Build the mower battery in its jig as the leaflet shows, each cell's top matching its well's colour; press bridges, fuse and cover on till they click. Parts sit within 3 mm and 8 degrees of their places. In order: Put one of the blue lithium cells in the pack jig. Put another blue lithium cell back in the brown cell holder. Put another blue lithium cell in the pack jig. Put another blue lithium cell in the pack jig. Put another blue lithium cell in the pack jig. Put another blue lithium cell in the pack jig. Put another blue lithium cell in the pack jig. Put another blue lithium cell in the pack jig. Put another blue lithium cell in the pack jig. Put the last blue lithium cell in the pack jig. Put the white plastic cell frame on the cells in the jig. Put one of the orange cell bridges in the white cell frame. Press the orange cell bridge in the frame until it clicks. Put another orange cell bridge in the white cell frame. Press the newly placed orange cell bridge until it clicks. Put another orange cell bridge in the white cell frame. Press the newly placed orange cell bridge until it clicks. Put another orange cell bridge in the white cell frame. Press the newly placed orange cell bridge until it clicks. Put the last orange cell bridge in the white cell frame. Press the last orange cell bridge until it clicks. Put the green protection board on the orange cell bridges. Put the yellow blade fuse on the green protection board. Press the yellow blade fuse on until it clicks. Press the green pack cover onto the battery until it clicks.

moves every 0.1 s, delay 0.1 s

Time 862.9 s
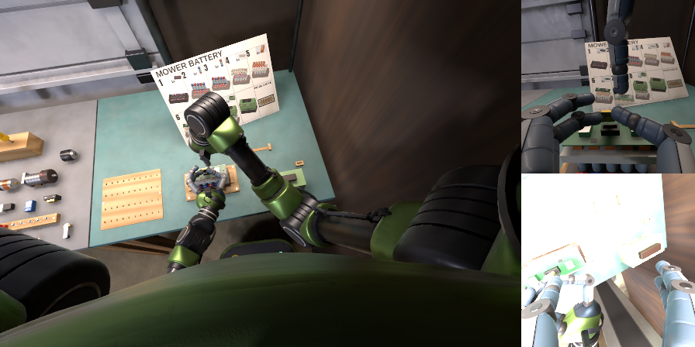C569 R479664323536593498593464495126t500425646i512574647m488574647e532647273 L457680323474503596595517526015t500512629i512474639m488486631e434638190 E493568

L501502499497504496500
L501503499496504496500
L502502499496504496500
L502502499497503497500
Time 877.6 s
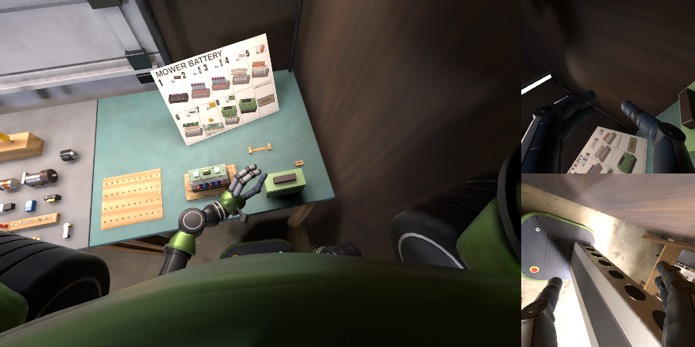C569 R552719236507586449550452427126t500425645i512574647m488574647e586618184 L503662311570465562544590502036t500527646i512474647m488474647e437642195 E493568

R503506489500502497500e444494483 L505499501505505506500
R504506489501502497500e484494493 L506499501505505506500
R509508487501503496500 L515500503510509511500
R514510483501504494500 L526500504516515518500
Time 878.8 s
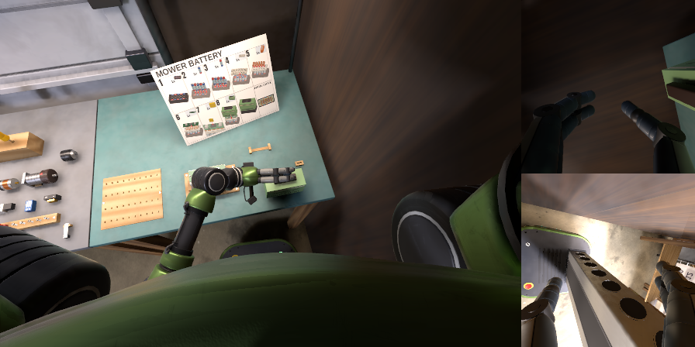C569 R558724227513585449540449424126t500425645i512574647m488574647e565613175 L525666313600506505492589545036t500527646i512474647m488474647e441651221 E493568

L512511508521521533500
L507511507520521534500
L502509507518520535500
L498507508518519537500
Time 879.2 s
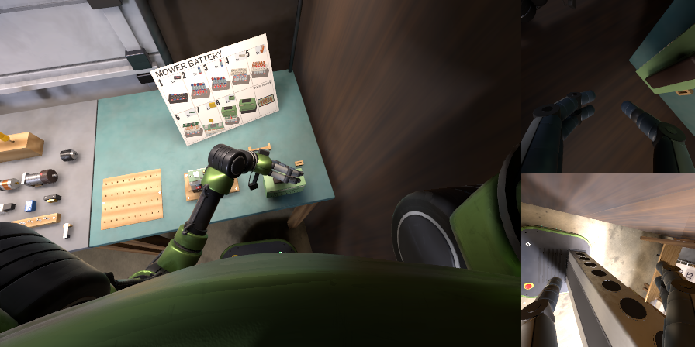C569 R558724227512585449540449424126t500425645i512574647m488574647e565613175 L530671315589544487476568570036t500527646i512474647m488474647e446653235 E493568

L496506508517517538500
L494506508517516538500
L494507507516515538500
L494508506515515539500
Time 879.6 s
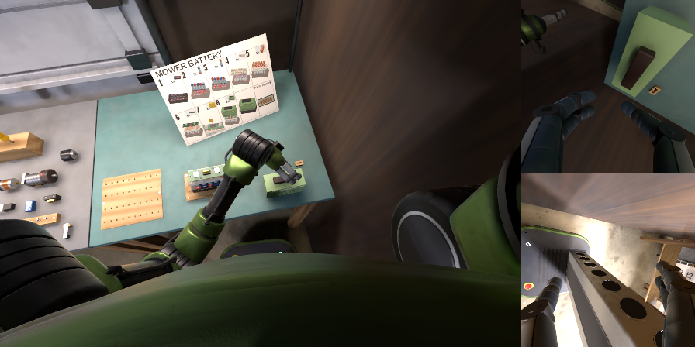C569 R558724227512585449540449424126t500425645i512574647m488574647e565613175 L528674318558580484470539587036t500527646i512474647m488474647e453652246 E493568

L496509504514515537500
L498509502512514535500
L499512501509511526500
L499516500505507516500
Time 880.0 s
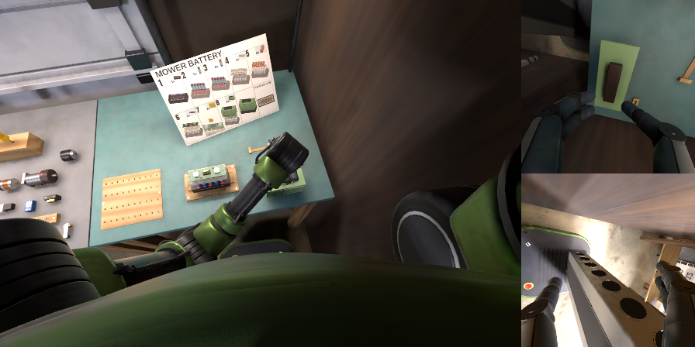C569 R558724227512585449540449424126t500425645i512574647m488574647e565613175 L525678320515599493475511596036t500527646i512474647m488474647e462651252 E493568

L498515500503503508500
L498509500501501503500
hold
hold
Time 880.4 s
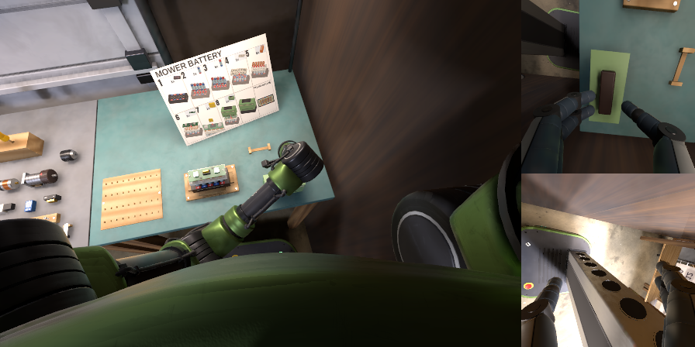C569 R558724227512585449540449424126t500425645i512574647m488574647e565613175 L525682320500600497480503598036t500527646i512474647m488474647e464650252 E493568

hold
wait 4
R498500501 L499500500
L498500500
hold
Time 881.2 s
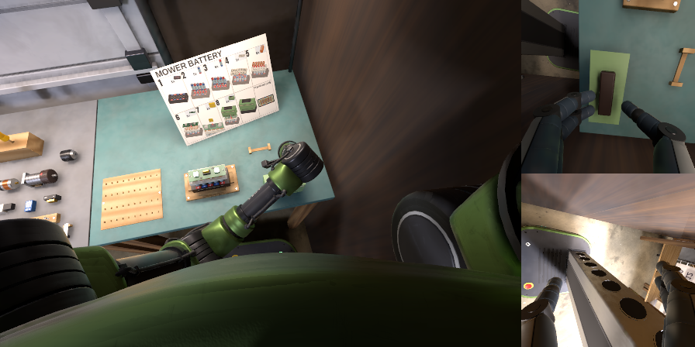C569 R558724227512585449540449424126t500425645i512574647m488574647e564613175 L525682320500600497480503598036t500527646i512474647m488474647e464650252 E493568

hold
hold
hold
L498504498
L497509496
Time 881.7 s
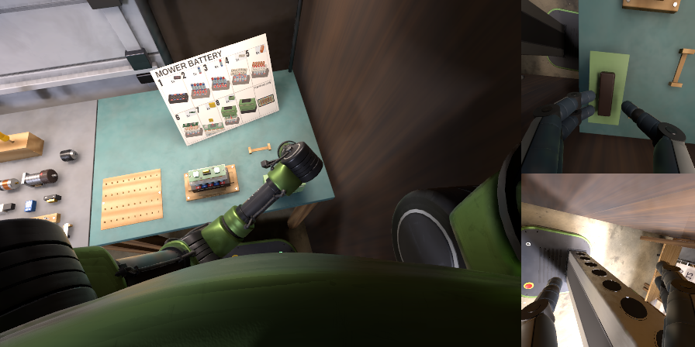C569 R557724227512585449540449424126t500425645i512574647m488574647e562614175 L525683320500600497480503598036t500527646i512474647m488474647e464650252 E493568

L497515495
L498518497500500499500
L499517499
L499515500
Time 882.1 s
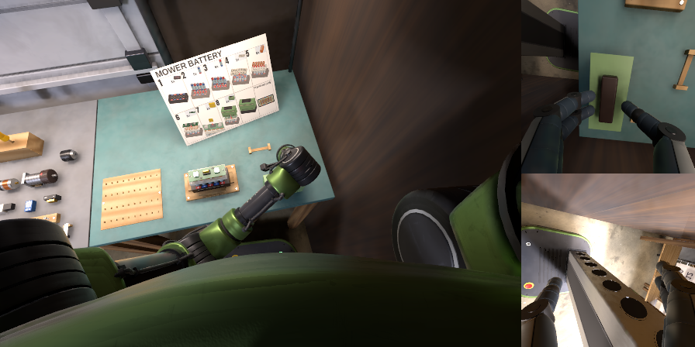C569 R557724227512585449540449424126t500425645i512574647m488574647e562614175 L524687319500600497480503598036t500527646i512474647m488474647e462651250 E493568

hold
hold
L500502499
hold
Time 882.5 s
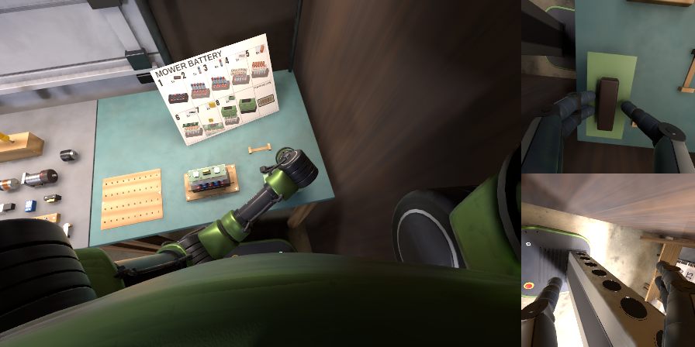C569 R557724227512585449540449424126t500425645i512574647m488574647e562614175 L524690319501600497480503598036t500527645i512474647m488474647e462651250 E493568

hold
L500502500t500496500i500505499m500505499
Lt500495500i500506499m500506499
Li500506500m500506500
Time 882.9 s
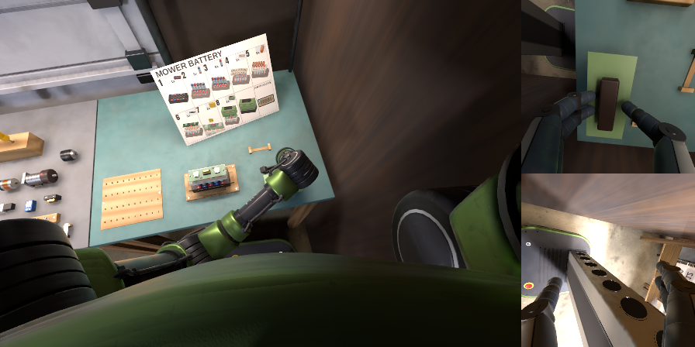C569 R558724227512585449540449424126t500425645i512574647m488574647e563614175 L524690319501600497479503598033t500526645i512476647m488476647e462651250 E493568

Lt500495500i500505500m500505500
L500502499t500495500i500499500m500499500
Lt500495500i500499500
Lt500495500
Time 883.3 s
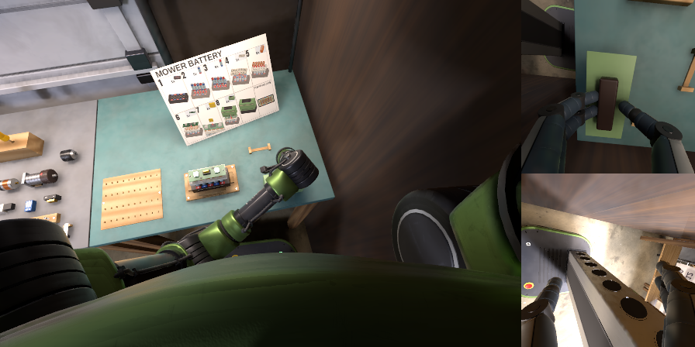C569 R557724227512585449540449424126t500425645i512574647m488574647e563614175 L524690319501600497480503598027t500523646i512479647m488479647e462651250 E493568

Lt500495500
Lt500495500
L499501499t500495500
L499499499t500494500
L499496499t500494500
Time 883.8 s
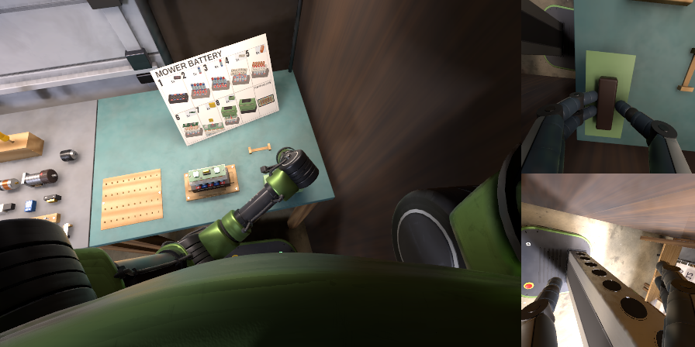C569 R557724227512585449540449424126t500425645i512574647m488574647e563614175 L524690319501600497480503598023t500518646i512477647m488477647e462651250 E493568

L499490499t500495498i500505499m500504499
L497483500t500487493i500514495m500513496
L488474505t500478488i500522492m500520493
L477467510499500500500t500477487i500522491m500521492
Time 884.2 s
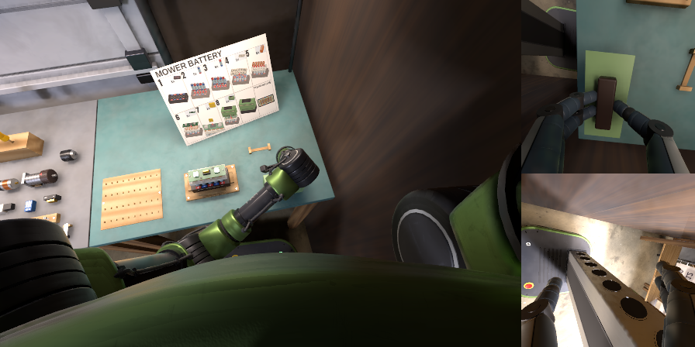C569 R557724227512585449540449424126t500425645i512574647m488574647e562614175 L524688319501600497480503598020t500515645i512478647m488478646e462651250 E493568

L462462516498500500500t500477488i500522492
L450460520497499501500
R499500500 L442459523
L439460523
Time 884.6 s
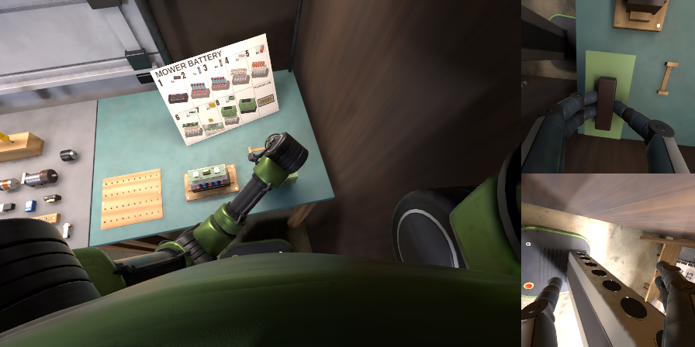C569 R557724227512585449540449424126t500425645i512574647m488574647e562614175 L513676323501600495479505598018t500513644i512479646m488478646e460651251 E493568

L437462523499499501500
L436465523
L433469522501498500500
L431474521
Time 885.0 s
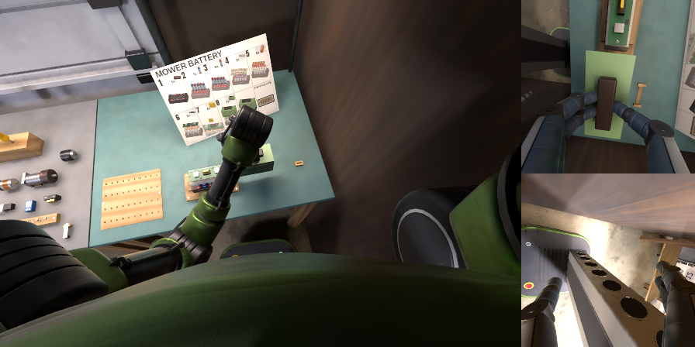C569 R557724227512585449540449424126t500425645i512574647m488574647e562614175 L493663331501600493478507597018t500513644i512479646m488478646e458651255 E493568

L429478519502499500500
L430481518502501500500
L434487517502502500500
L443496515502502501500
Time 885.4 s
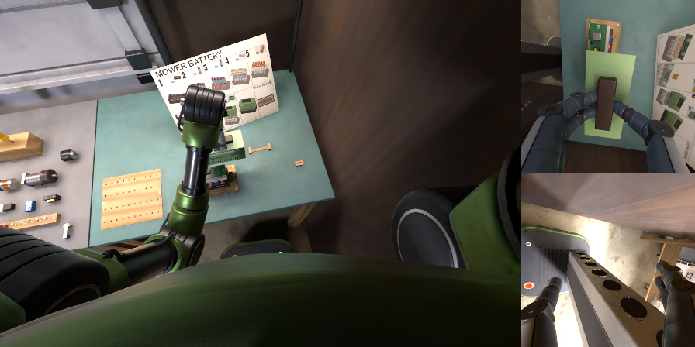C569 R557724227512585449540449424126t500425645i512574647m488574647e562614175 L469655338502600495477505597018t500513644i512479646m488478646e453650258 E493568

L460507510
L478515505501501501500
L492514501
hold
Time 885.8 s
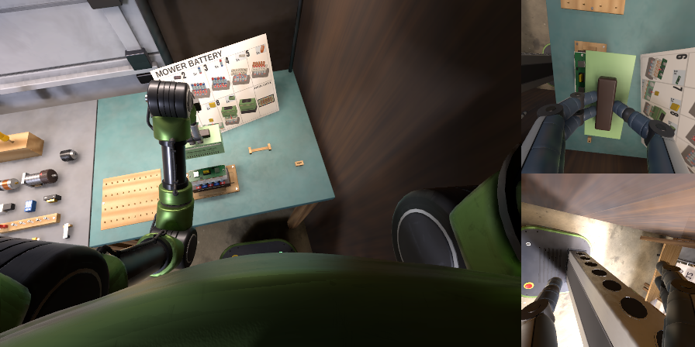C569 R558724227512585449540449424126t500425645i512574647m488574647e563614175 L454656342501600496479504598018t500513644i512479646m488478646e450651258 E493568

hold
hold
hold
hold
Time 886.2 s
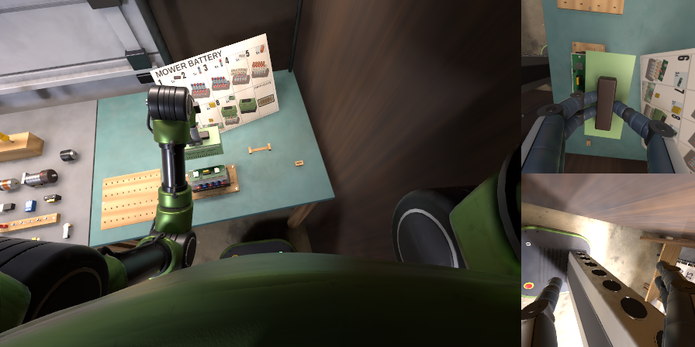C569 R558724227512585449540449424126t500425645i512574647m488574647e562614175 L453658342501600497480503598018t500513644i512479646m488478646e449651257 E493568

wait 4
Lt500479489i500522491m500521492
hold
hold
L503500488499500500500
L505500476
L507501465498499499500
L507501461498499499500
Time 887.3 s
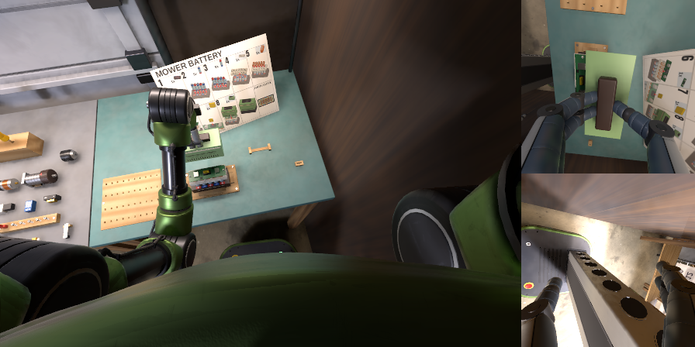C569 R558724227512585449540449424126t500425645i512574647m488574647e562614175 L454658339501600496480504598018t500514644i512479646m488479646e449651254 E493568

L507501462497499499500
L506501466
L504502478
L502503488
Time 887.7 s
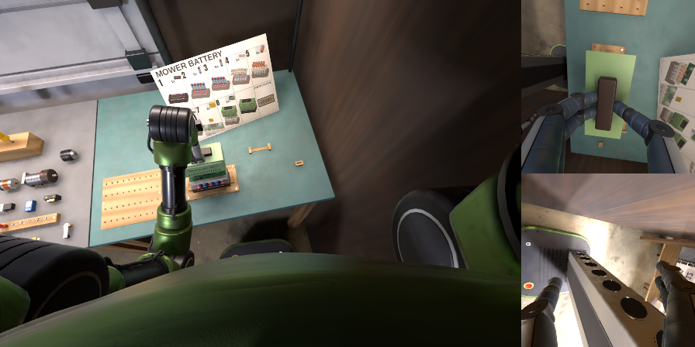C569 R558724227512585449540449424126t500425645i512574647m488574647e562614175 L456659327502600494479506597018t500514644i512479646m488479646e448653244 E493568

L501503496499500500500
L500504499
L500504500
L500504500
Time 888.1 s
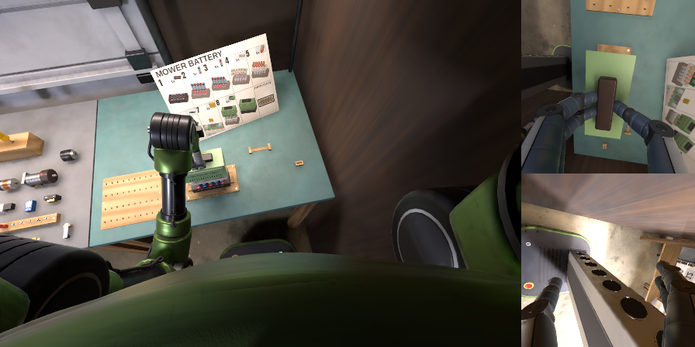C569 R558724227512585449540449424126t500425645i512574647m488574647e562614175 L457660324502600493479507597018t500514644i512479646m488479646e448653241 E493568

L500504499
L500504499
L500504500
L500504500
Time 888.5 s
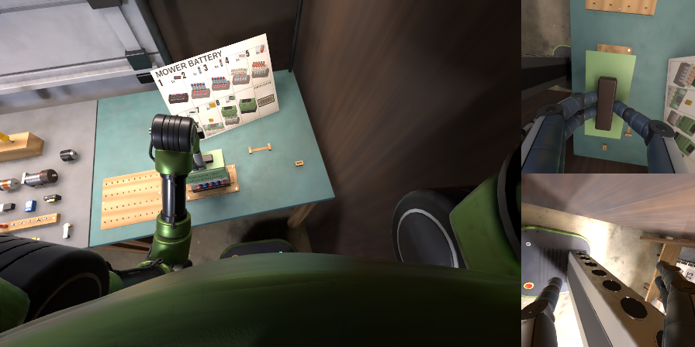C569 R558724227512585449540449424126t500425645i512574647m488574647e562614175 L457661324502600493479507597018t500514644i512479646m488479646e448653240 E493568

L500504500
L500505500
L500507500
L499510500
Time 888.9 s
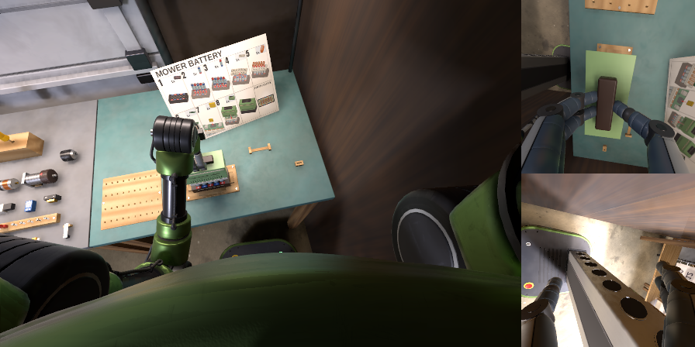C569 R558724227512585449540449424126t500425645i512574647m488574647e562614175 L457663324502600493479507597018t500514644i512479646m488479646e448653239 E493568

L499516500
L500522499
L500525500
L500526500
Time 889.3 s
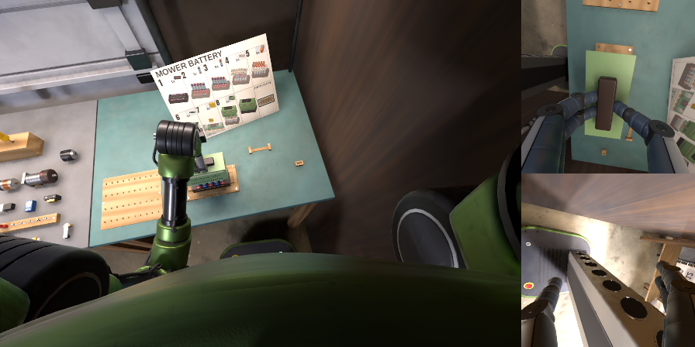C569 R558724227512585449540449424126t500425645i512574647m488574647e562614175 L457668324502600493479508597018t500514644i512479646m488479646e447653236 E493568

L500522500
L500518500
L500511499
hold
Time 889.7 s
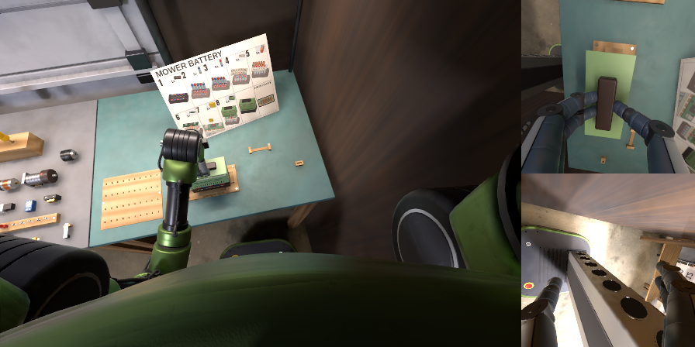C569 R558724227512585449540449424126t500425645i512574647m488574647e562614175 L457676324502600493479508597018t500514644i512479646m488479646e447653233 E493568

hold
hold
L500502500
L500505501
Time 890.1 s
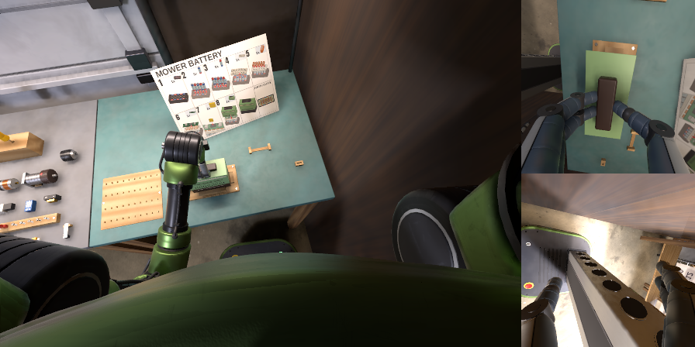C569 R558724227512585449540449424126t500425645i512574647m488574647e562614175 L457677324502600493479507597018t500514644i512479646m488479646e446653232 E493568

L500508500
L500508500t500479490i500522491m500522491
L500509499
L501511500
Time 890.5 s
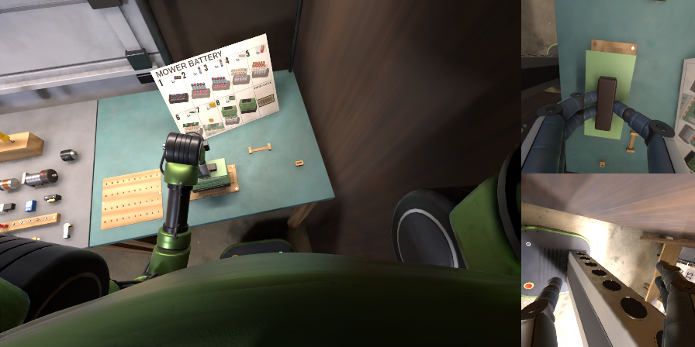C569 R558724227512585449540449424126t500425645i512574647m488574647e562614175 L457679324502600494479507597017t500513644i512479646m488479646e446653231 E493568

L501512500
L501513499t500477488i500521492m500520493
L501513499
L501512499
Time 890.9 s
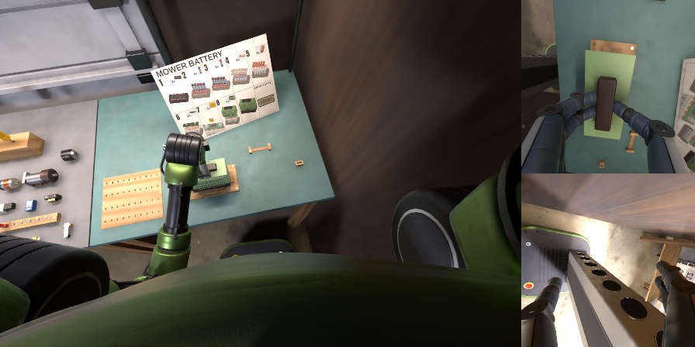C569 R558724228512585449540449424126t500425645i512574647m488574647e562614176 L456679325501600494479506598017t500513643i512478646m488478646e446653232 E493568

L501508499
L501505499
L501502499
L501500499
hold
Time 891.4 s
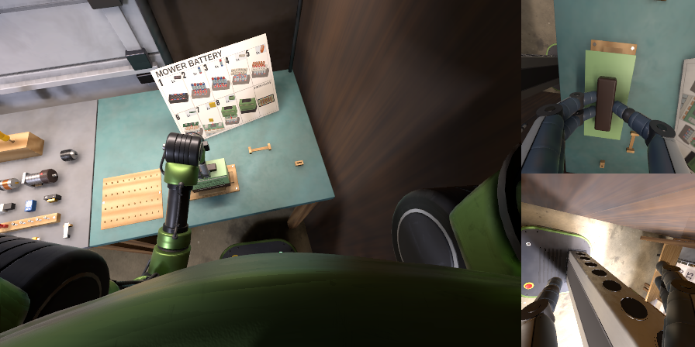C569 R558724227512585449540449424126t500425645i512574647m488574647e562614175 L456679324502600493479507597017t500513643i512478646m488478646e446653231 E493568

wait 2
Lt500488495i500511497m500510497
Lt500499500i500500501m500500501
L501501500t500501500i500498500m500499500
Lt500502500i500497500m500497500
L501502500t500503499i500497499m500496499
L501500499t500512501i500492500m500492500
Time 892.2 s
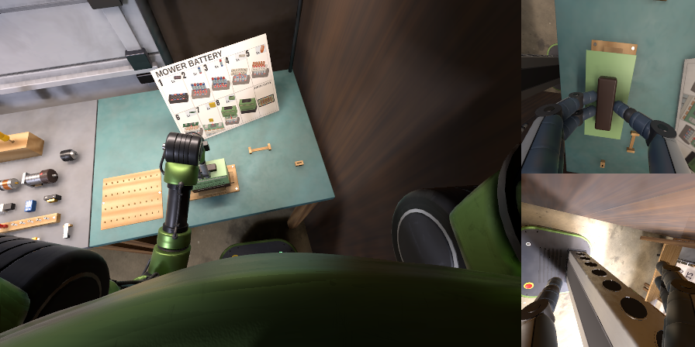C569 R558724227512585449540449424126t500425645i512574647m488574647e562614175 L457679324502600493479507597022t500515644i512476647m488476646e446653231 E493568

L501491497t500525501i500485500m500484500
L501480495t500529501i500488500m500488500
L501470494t500519500m500493500
L502465493t500505500
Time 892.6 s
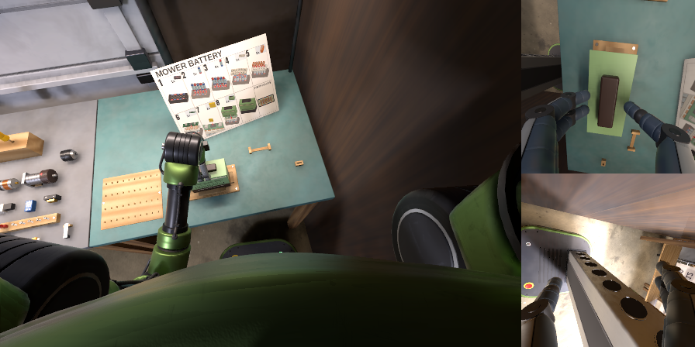C569 R558724227512585449540449424126t500425645i512574647m488574647e562614175 L457676323502600493479507597054t500536645i512465646m488464646e446653231 E493568

L502464493t500497501
L502465492
L501467493
L501470494
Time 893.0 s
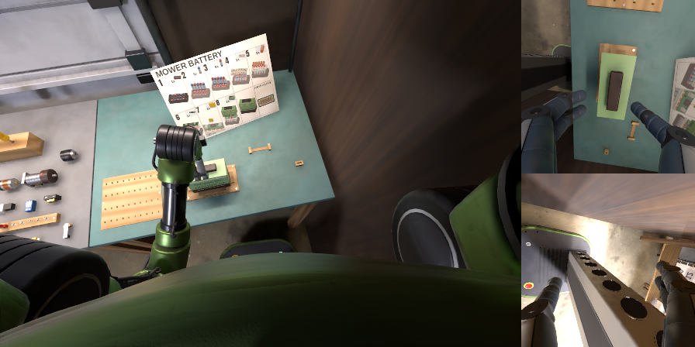C569 R558724227512585449540449424126t500425645i512574647m488574647e562614175 L457665321502600493479507597061t500540645i512462646m488462646e447653235 E493568

L501480496
hold
L500497499
hold
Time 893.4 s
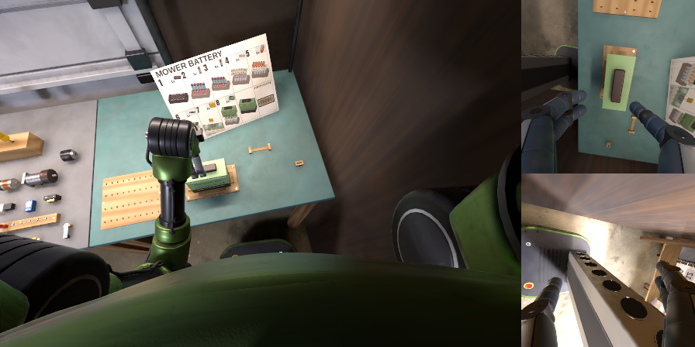C569 R558724227512585449540449424126t500425645i512574647m488574647e562614175 L458657319502600493479507597060t500539645i512462646m488462646e448653239 E493568

hold
hold
hold
hold
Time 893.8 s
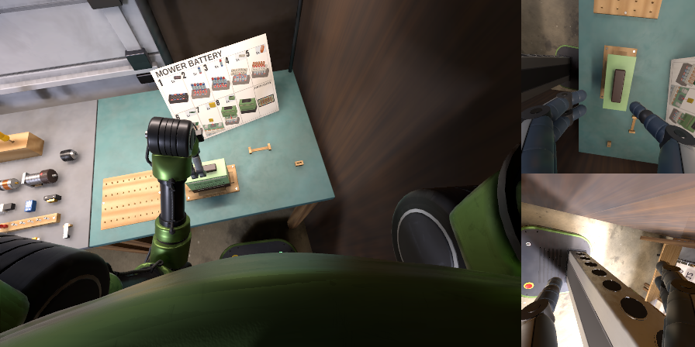C569 R558724227512585449540449424126t500425645i512574647m488574647e562614175 L458657319502600493479507597060t500539645i512462646m488462646e448653239 E493568

hold
hold
hold
hold
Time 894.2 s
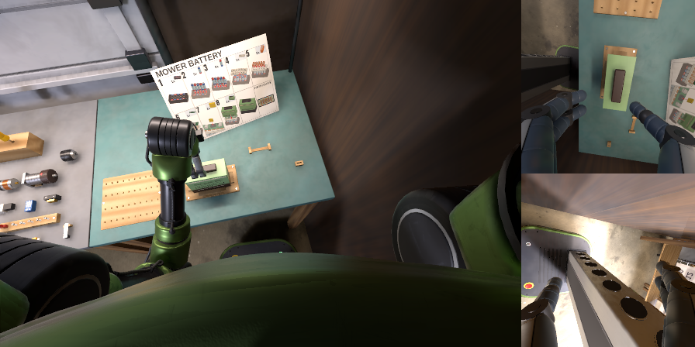C569 R558724227512585449540449424126t500425645i512574647m488574647e562614175 L458657319502600493479507597060t500539645i512462646m488462646e448653239 E493568

done
